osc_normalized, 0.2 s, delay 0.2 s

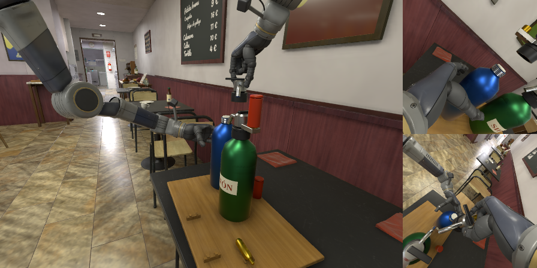R 563 -87 375, -1 0 -100, 33 94 0, 19, tips 15 23 124, 16 70 125, 7 45 63, -10 43 56, -22 42 51. L 560 -17 174, -18 -96 -21, -98 18 0, 96, tips 15 20 119, 21 -113 120, 4 -113 121, -13 -114 118, -28 -111 98. Base. Camera 33 -382 409, 73 61 -32, 65 -76 2

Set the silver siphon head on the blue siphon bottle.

[-0.008, 0.067, -0.108, 0.003, -0.009, -0.133, 0.92, 0.000, 0.000, 0.000, 0.000, 0.000, 0.000, 0.000, 0.000, 0.000, 0.000, 0.000, 0.000, 0.000, 0.000, 0.000, 0.000, 0.000, 0.000, 0.000, 0.000, 0.000, -1.00, 0.000, 0.000, 0.000, 0.000, 0.000, 0.000, 0.000, 0.000, 0.000, 0.000, 0.000, 0.000, 0.000, 0.000, 0.000, 0.000, 0.000, 0.000]
